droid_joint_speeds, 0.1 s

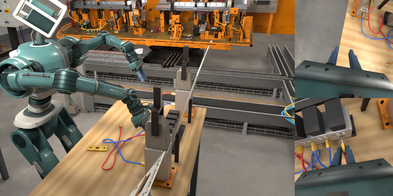R joints 100 14 -124 79 75 -49 76, 613 -73 54, 49 1 -87, 1 -100 -1, 15. L joints 105 83 -104 125 -107 70 -135, 439 351 155, 45 1 -89, 0 -100 -1, 32. Torso joints 404. Base. Camera 922 -1084 739, -28 86 -43, 95 30 -2

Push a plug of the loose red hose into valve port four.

[-0.03, 0.00, 0.01, -0.08, 0.03, 0.02, -0.08, 1.00, 0.00, 0.00, 0.00, 0.00, 0.00, 0.00, 0.00, 0.71, 0.000, 0.000, 0.000, 0.00]
